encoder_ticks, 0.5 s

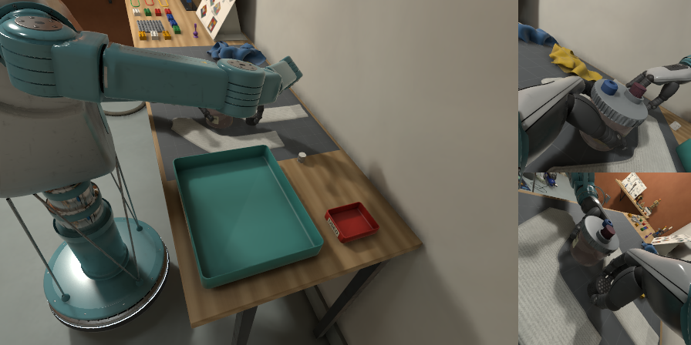R joints 86 27 -96 58 124 -61 -75, 566 -130 55, 0 0 -100, -4 100 0, 34, tips 15 22 124, 22 70 125, 4 71 125. L joints 11 7 -38 102 -18 -31 103, 496 -40 43, 39 -84 -37, -91 -42 0, 86, tips 16 6 125, 22 -94 125, 5 -96 125. Torso joints 301. Base. Camera 50 -762 600, 49 52 -70, 80 -59 11
3031,2354,952,2707,3463,1357,1198,34,15,22,124,22,70,125,4,71,125,2169,2129,1611,3212,1838,1698,3224,86,16,6,125,22,-94,125,5,-96,125,301,0,0,2048

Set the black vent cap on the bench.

3019,2410,912,2824,3389,1538,1422,19,17,41,120,21,59,122,4,66,124,2168,2127,1612,3209,1833,1702,3224,71,14,-28,127,20,-67,124,5,-80,124,301,0,0,2048
